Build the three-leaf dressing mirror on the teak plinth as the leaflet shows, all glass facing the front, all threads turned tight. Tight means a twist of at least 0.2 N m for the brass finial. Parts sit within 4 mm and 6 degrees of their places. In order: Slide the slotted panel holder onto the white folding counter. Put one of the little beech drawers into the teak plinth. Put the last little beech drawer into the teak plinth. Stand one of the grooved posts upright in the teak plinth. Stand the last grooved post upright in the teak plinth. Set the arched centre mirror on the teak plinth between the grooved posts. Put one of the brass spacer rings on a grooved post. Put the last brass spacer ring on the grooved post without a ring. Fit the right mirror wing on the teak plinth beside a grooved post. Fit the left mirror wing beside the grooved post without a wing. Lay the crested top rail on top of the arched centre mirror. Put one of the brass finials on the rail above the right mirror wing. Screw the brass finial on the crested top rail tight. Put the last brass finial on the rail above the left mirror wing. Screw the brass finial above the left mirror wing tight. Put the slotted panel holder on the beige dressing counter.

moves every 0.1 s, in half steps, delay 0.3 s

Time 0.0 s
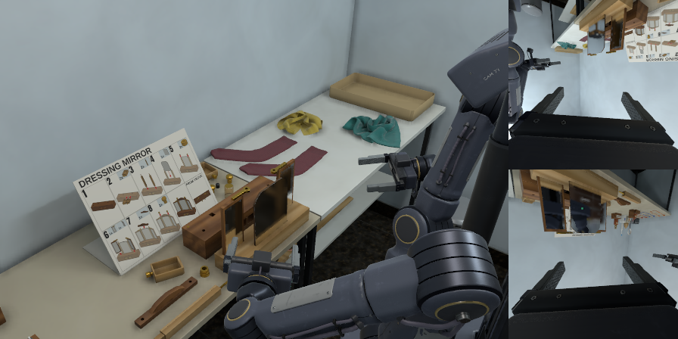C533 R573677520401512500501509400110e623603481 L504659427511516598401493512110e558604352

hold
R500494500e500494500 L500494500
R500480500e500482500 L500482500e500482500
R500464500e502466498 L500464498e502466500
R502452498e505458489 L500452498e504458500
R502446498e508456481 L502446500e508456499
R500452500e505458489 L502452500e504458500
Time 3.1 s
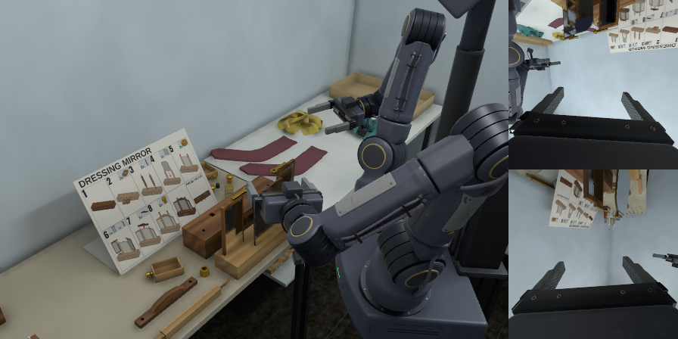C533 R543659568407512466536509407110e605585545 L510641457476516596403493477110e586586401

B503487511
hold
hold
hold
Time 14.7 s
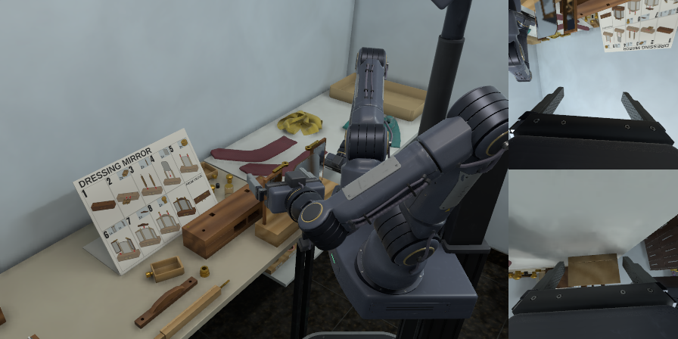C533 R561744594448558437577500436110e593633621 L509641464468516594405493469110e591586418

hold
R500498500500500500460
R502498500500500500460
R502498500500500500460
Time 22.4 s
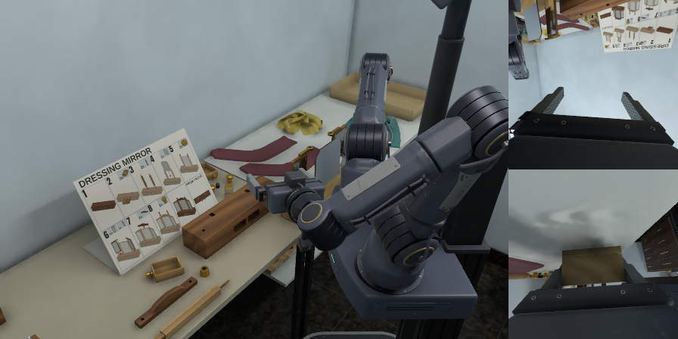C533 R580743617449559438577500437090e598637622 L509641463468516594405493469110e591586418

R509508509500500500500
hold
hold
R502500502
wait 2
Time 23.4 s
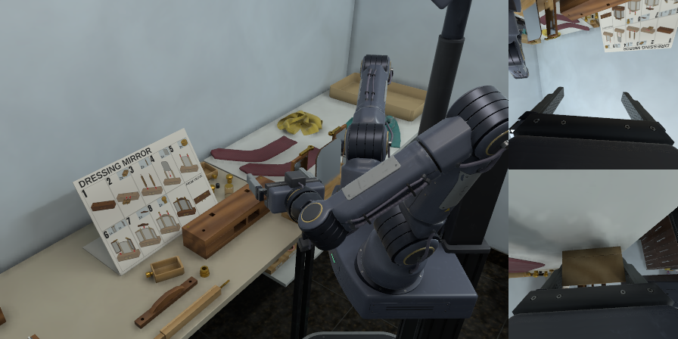C533 R581743618448557436577500437090e599639622 L509641464468516594405493469110e591586418

hold
R500498498500500500520
hold
hold
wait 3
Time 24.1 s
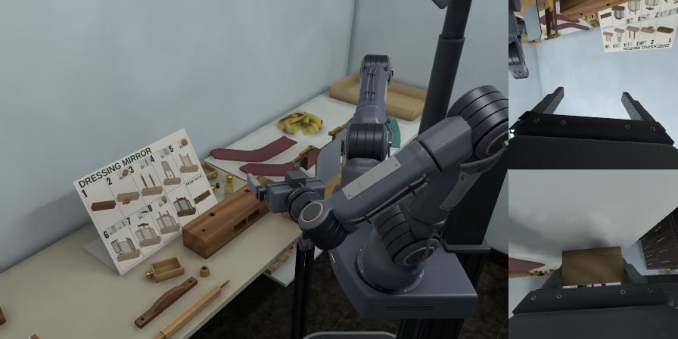C533 R581743618448557436577500437090e599639622 L510641464468516594405493469110e591586418

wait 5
R502498498
hold
hold
R502496504
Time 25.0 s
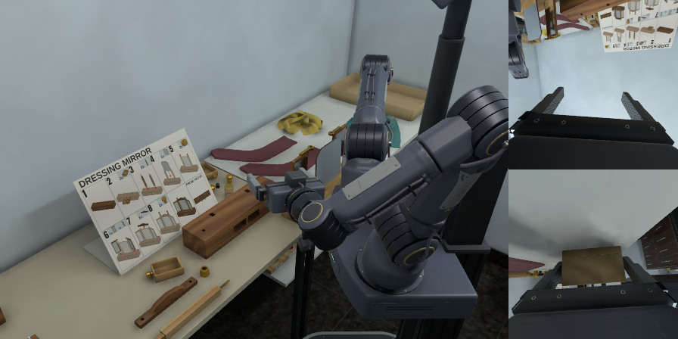C533 R580743618448557436577500437110e599639622 L510641464468516594405493469110e591586418

R518488522
R536476543502498500464
R543456556506490503500
R532440559511478507500
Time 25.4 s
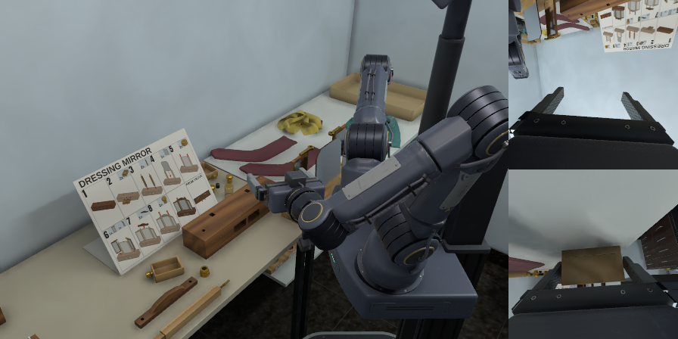C533 R581742618448557436577500437110e599639622 L510641464468516594405493469110e591586418

R494438549517464510500
R455444538523452512500
R434454528525446514500
R432458526526444518500
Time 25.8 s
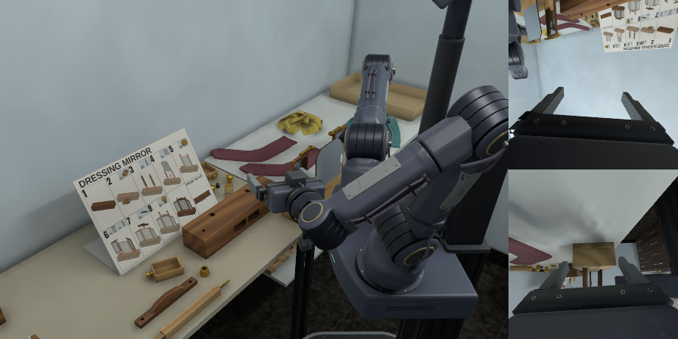C533 R588734629452559435582505443087e600638622 L510641464468516594405493469110e591586418

R433462530524440520500
R433464534524438520500
R435468536524436522500
R441474536522436522500
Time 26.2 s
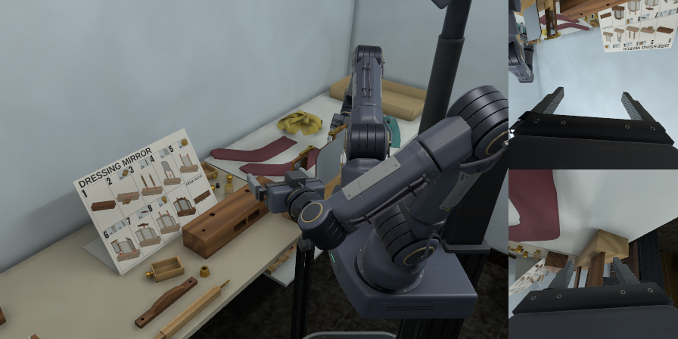C533 R577723637471567431596521481074e590630621 L509641464468516593405493469110e591586418

R439476538520434522500
R439478538520432524500
R439482534518434522500
R436484530516432523500e468504497
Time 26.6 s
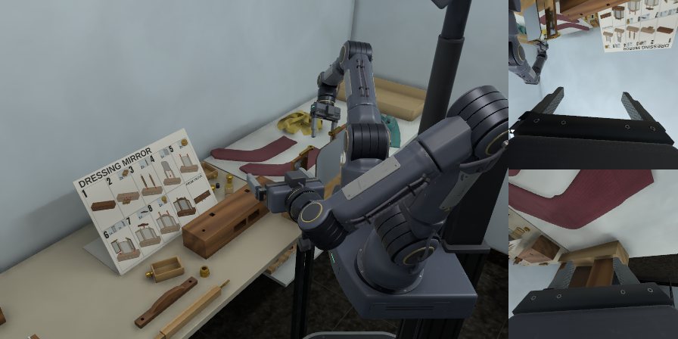C533 R563717645492576435588536531074e580627620 L509641464468516594405493469110e591586418

R432488522516430523500e468502497
R431490516516428523500
R430494506516428523500
R429498496514430521500
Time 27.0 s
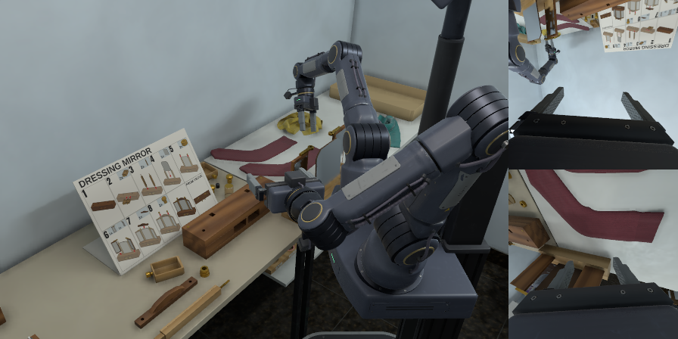C533 R549713653509584447554541574074e571628620 L509641464468516593405493469110e591586418

R431502488512430521500
R432506480512428521500
R433510474514426519500
R437512470514428517500
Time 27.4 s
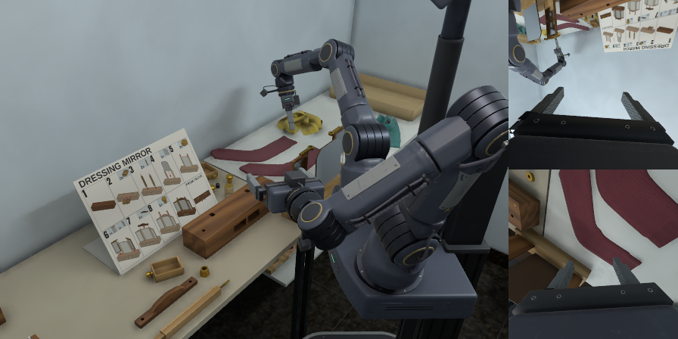C533 R533712655519592464501536593074e564626618 L509641464468516594405493469110e591586418

R437512466512428517500e491484489
R437512466512430517500e493488491
R436512464511430515500e489490489
R434514462513430513500e485492489
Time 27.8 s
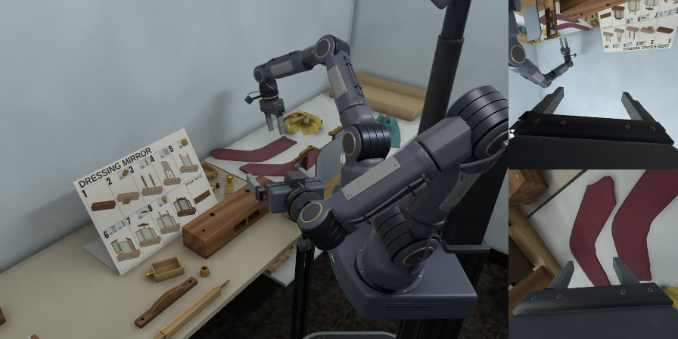C533 R518714650520597484446524581074e560622614 L509641464468516594405493469110e591586418

R432512462513430513500
R430512462513430513500
R428512460513432511500
R424514457515432511500
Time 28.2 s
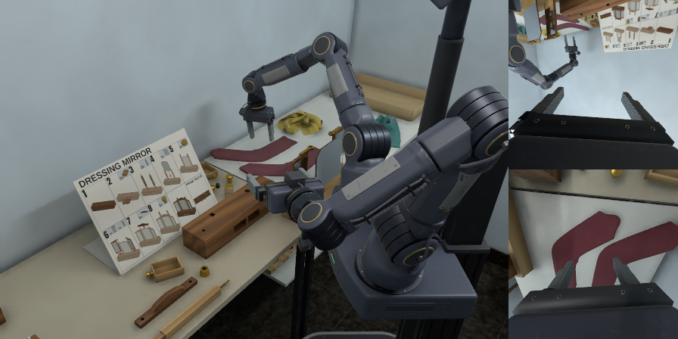C533 R504718642513599502410511542074e557620612 L509641464468516594405493469110e591586418

R424514457515434511500
R424514455515436509500
R419514453517438508500e464522497
R415518452517440508500
